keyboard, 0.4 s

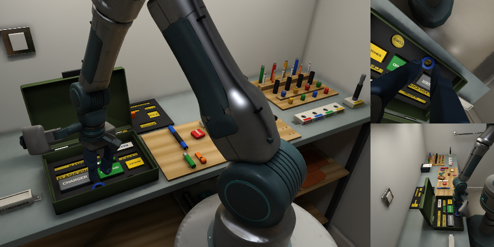R -239 635 643, -7 99 -9, -65 -11 -75, 24. Base. Camera 1572, 1 57 82, 100 -2 0

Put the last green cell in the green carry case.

> d61 r10 w30 k2 q30 j1
